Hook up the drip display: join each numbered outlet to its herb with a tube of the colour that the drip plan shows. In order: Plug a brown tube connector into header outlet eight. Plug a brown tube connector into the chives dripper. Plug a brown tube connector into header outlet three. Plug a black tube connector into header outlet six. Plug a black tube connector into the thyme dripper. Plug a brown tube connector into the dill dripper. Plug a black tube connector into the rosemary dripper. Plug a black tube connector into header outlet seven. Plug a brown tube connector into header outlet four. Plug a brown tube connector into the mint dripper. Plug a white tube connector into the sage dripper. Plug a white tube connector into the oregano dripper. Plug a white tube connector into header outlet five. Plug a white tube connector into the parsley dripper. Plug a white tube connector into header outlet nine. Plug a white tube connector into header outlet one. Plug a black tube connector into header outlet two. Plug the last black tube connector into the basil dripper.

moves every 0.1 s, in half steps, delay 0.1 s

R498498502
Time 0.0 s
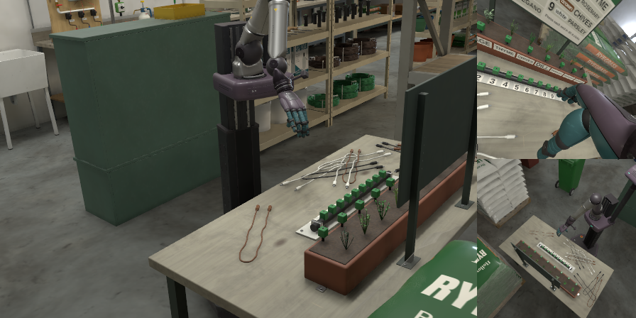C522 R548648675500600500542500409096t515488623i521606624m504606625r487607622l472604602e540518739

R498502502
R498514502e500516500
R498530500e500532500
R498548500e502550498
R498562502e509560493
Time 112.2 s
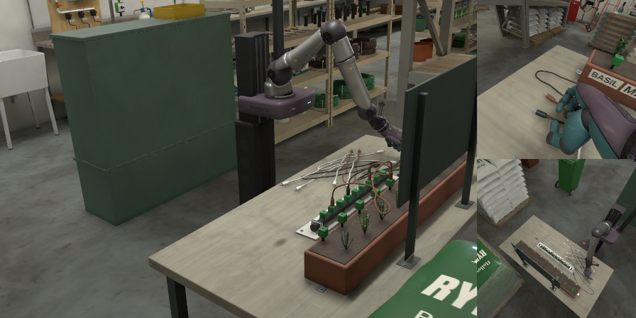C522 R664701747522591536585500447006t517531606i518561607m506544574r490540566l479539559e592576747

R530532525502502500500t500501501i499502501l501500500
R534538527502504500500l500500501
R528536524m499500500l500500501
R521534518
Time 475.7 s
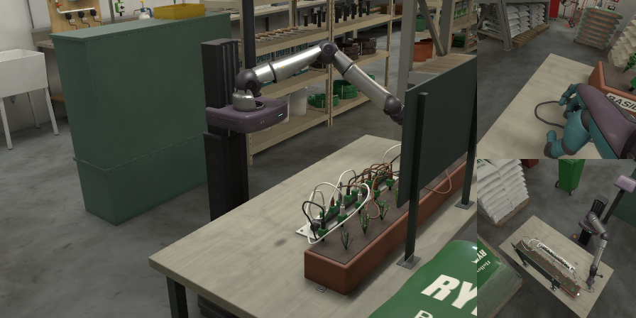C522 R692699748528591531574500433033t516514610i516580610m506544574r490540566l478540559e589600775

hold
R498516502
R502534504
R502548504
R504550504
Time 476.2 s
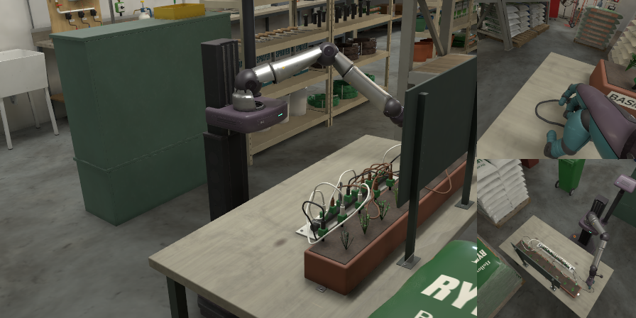C522 R692702748528591531574500433033t516514610i516580610m506544574r490540566l478540559e590602775

R502542504
R502538504
R502528504
R500524504
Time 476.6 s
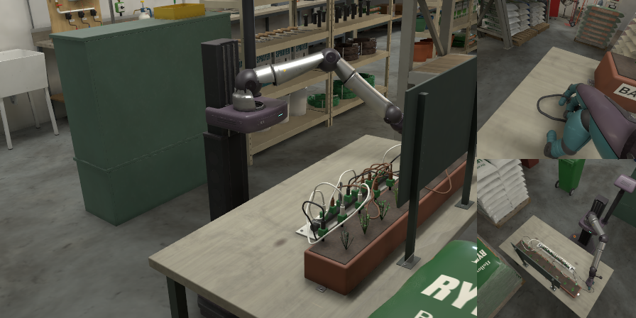C522 R693710749528591531574500433033t516514610i516580610m506544574r490540566l478540559e591607773

R501514512
R500506524
R503500542
R501498558
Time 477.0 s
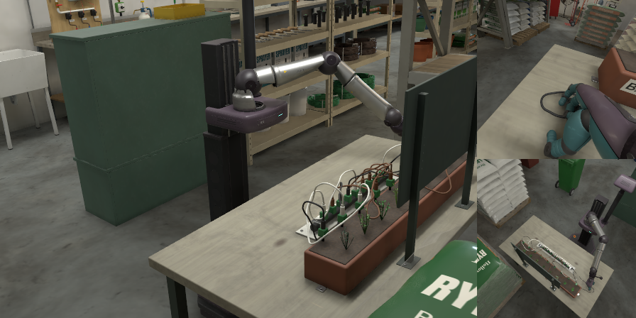C522 R694712751528591531574500433033t516514610i516580610m506544574r490540566l478540559e592611774

R489500579
R474500598t499499500
R451498608
R431498611
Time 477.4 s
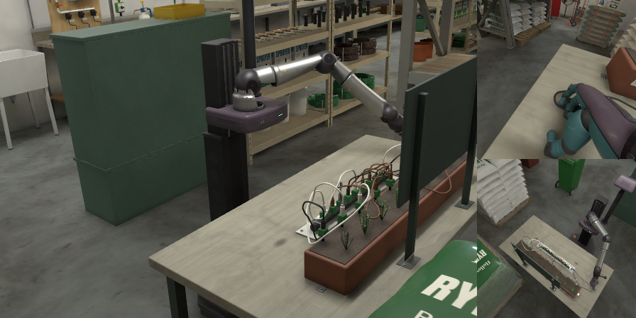C522 R692712764528591531574500433033t515514609i516580610m506544574r490540566l478540559e590612784

R417500607e479424510
R409500605e483422491
R403500604t500499500e481430492
R399500604e475444514
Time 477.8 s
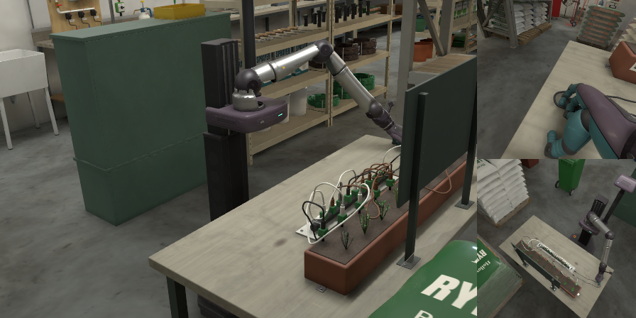C522 R678712783529591531574500433033t515514609i516580610m506544574r490540566l478540559e585598788

R397498604e471456532
R397498600e468462542
R398498596e466468547
R400500592e464474551
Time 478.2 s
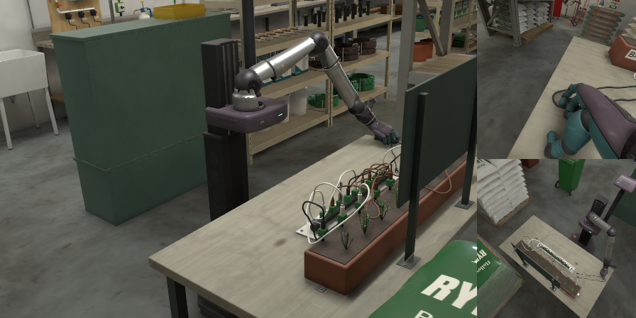C522 R664712798529591531574500433034t515513609i516580610m506544574r490540566l478540559e582592792

R407500583e464478549
R418500573e466484545
R431500560e471488540
R444500552
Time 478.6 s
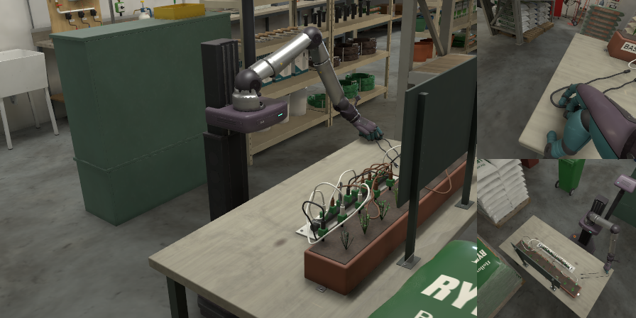C522 R650712812529591531574500433034t515513609i516580610m506544574r490540566l478540559e576588799

R452498542i499500500
R463498533t500501500
R481488516
R498476500
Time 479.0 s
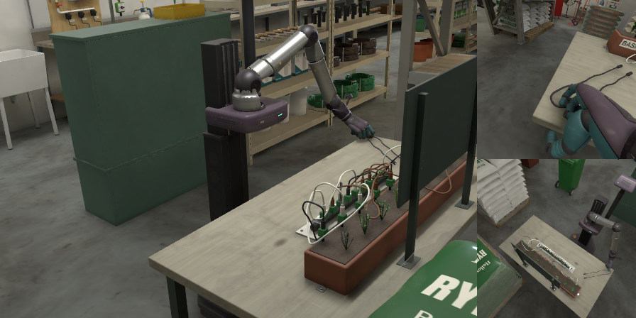C522 R643712819528591531574500433033t515513609i515580610m506544574r490540566l478540559e573587804

R507456491
R509440489t501504497i501494497
R505428492t502512497i502488497
R502428496
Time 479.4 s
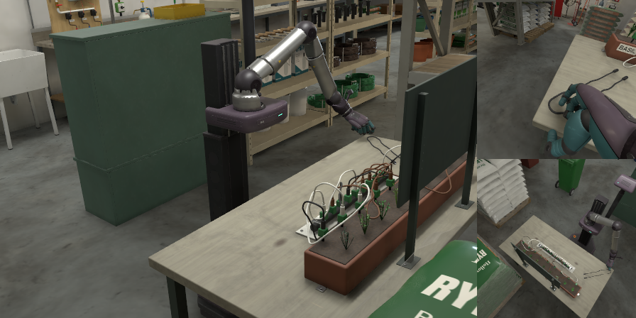C522 R644705818528591531574500433029t516516608i516577609m506544574r490540566l478540559e571582803

R500448498t501511499i501488499
R498470498i501495500
Ri501495500
Rt500503500
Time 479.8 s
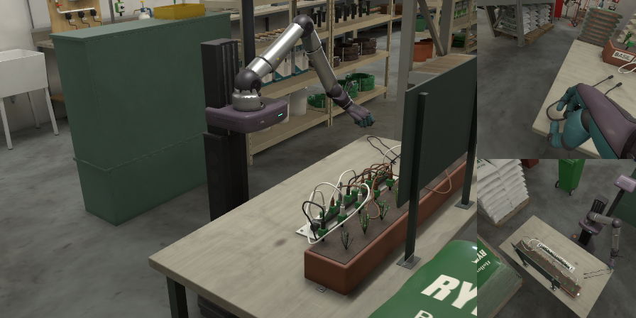C522 R644698818528591531574500433010t517529606i518565608m506544574r490540566l478540559e567575800

Rt500498499i501495498m500500499r500500499
Rt500499500i500499500m501500500r500500501
Rt500502499i500496499m500500499r500500499
Rt500503501i499501501m500500501r500500501 B500503500
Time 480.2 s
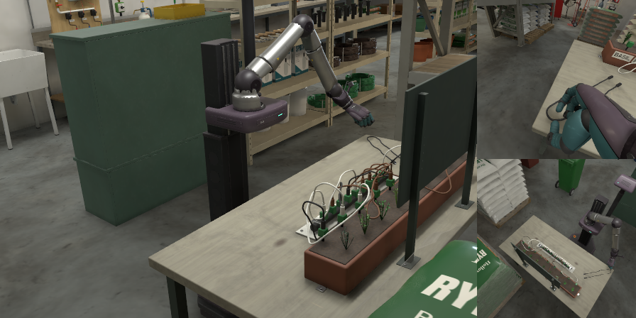C522 R644697818528591531574500433008t517529606i518561607m507543574r490540566l478540559e567575800

Rt500503499i500497499m500500499r500500499 B500511500
Rt501500501i500502501m500500501r500500501 B500522500
B500533500
Rt500500501 B499543500
